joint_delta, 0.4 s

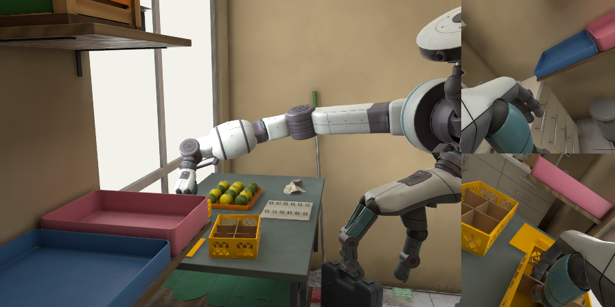R joints -68 134 79 47 142 -68 -85, 876 -421 50, 0 10 -99, 31 95 9, 1, tips 21 46 153, 33 68 155, 9 69 154. L joints 131 106 -92 136 62 -62 45, 536 489 273, 21 3 -98, -97 -13 -21, 59, tips 21 -18 154, 34 -97 155, 9 -98 155. Torso joints 416. Base. Camera 788 1089 574, -5 -98 -19, -100 5 -2

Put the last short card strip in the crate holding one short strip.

R532493473517513498512510t500494500i500507500m500506500 L501500501500501500499501t500500500i500499500
